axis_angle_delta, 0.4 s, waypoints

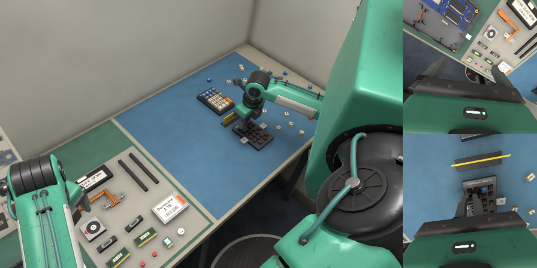R 337 -346 57, 8 -3 -100, -41 -91 -1, 14. L 560 310 257, 0 0 -100, 0 -100 0, 110. Base. Camera 214 486 943, 21 -62 -76, -92 -39 6

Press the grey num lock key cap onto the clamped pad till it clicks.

right position: 0.0 0.0 -0.8; rotation: -0.78 -0.30 -0.55 0.4; gripper: 0.0
left position: 0.0 0.0 0.0; rotation: 0.58 -0.81 0.07 0.1
base: 0.0 0.0 0.0
